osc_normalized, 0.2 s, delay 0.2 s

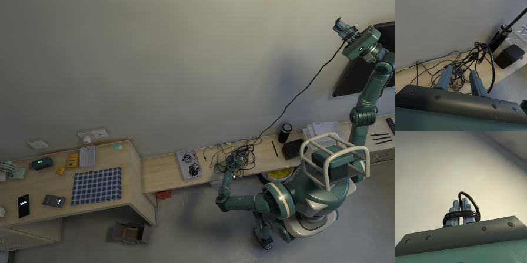R 379 -94 1358, 81 47 35, -22 -32 92, 9. L 519 145 238, 54 -65 -53, -77 -64 0, 40. Base. Camera -152 631 1998, 48 -15 -86, -40 -91 -7

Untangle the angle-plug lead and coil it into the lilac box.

[0.001, -0.005, 0.002, 0.000, 0.000, 0.000, 1.00, 0.000, 0.000, 0.000, 0.000, 0.000, 0.000, 0.27, 0.000, 0.000, 0.000]
